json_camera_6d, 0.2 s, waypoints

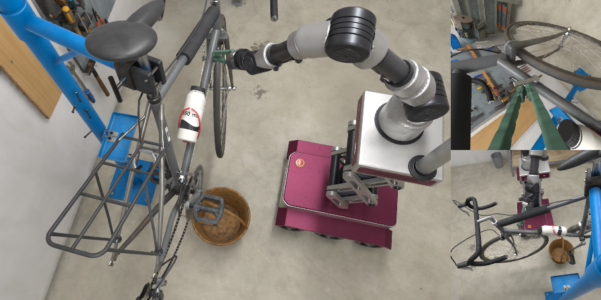R -31 -347 1364, -52 -27 81, 34 81 49, 0. Camera 2229, -1 -37 -93
{"arm": {"position": [-0.031, -0.347, 1.364], "rotation": [0.783, -0.527, 0.330, 0.335, 0.805, 0.489], "gripper": 0.000}}

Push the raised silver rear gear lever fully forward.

{"arm": {"position": [-0.025, -0.370, 1.372], "rotation": [0.784, -0.526, 0.331, 0.334, 0.806, 0.489], "gripper": 0.000}}
